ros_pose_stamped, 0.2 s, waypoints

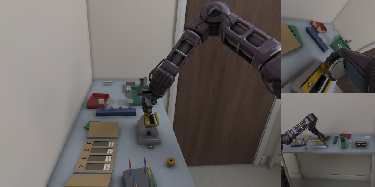R 426 -411 87, 0 0 -100, 22 -97 0, 17, tips 12 25 104, 19 56 105, 4 53 104, -9 35 47, -18 35 42. Base. Camera 518 272 476, -8 -91 -41, -100 8 3
pose: {position: {x: 0.4263, y: -0.4107, z: 0.0873}, orientation: {x: 0.994, y: 0.113, z: -0.001, w: 0.001}}
gripper: {position: 0.0172}
thumb: {thumb_x: 0.0124, thumb_y: 0.0247, thumb_z: 0.1038}
index: {index_x: 0.0192, index_y: 0.0558, index_z: 0.1050}
middle: {middle_x: 0.0044, middle_y: 0.0532, middle_z: 0.1036}
ring: {ring_x: -0.0087, ring_y: 0.0350, ring_z: 0.0468}
little: {little_x: -0.0184, little_y: 0.0352, little_z: 0.0424}
base: {forward: 0.0000, left: 0.0000, turn_left: 0.000}

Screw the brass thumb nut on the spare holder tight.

pose: {position: {x: 0.4288, y: -0.4116, z: 0.0881}, orientation: {x: 0.998, y: 0.066, z: -0.001, w: 0.000}}
gripper: {position: 0.0030}
thumb: {thumb_x: 0.0170, thumb_y: 0.0513, thumb_z: 0.0922}
index: {index_x: 0.0176, index_y: 0.0413, index_z: 0.0998}
middle: {middle_x: 0.0045, middle_y: 0.0441, middle_z: 0.0996}
ring: {ring_x: -0.0080, ring_y: 0.0344, ring_z: 0.0474}
little: {little_x: -0.0178, little_y: 0.0342, little_z: 0.0432}
base: {forward: 0.0003, left: 0.0004, turn_left: -0.001}
